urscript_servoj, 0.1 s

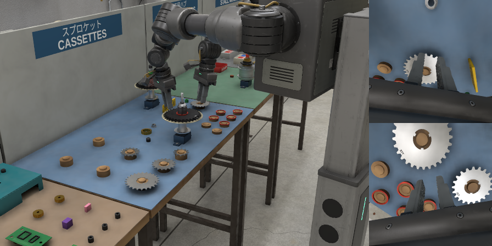R joints 92 20 -117 91 -54 1 94, 558 -135 74, 7 16 -99, 92 -39 0, 22. L joints 89 -9 -125 47 -55 31 42, 617 6 75, -7 -16 -99, 92 -39 -1, 22. Torso joints 825. Base. Camera -458 1182 648, 60 -71 -38, -77 -64 0
servoj([1.6067, 0.3482, -2.0478, 1.5804, -0.9355, 0.0163, 1.6392]) # right
rq_move(204) # right
servoj([1.5601, -0.1507, -2.1888, 0.8157, -0.9680, 0.5340, 0.7247]) # left
rq_move(204) # left
set_torso([0.825])
set_base([0.000, 0.000, 0.0000])

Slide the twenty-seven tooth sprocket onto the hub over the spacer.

servoj([1.6060, 0.3440, -2.0485, 1.5675, -0.9351, 0.0231, 1.6313]) # right
servoj([1.5621, -0.1390, -2.1776, 0.8404, -0.9690, 0.5169, 0.7322]) # left
set_base([0.000, 0.000, -0.0002])
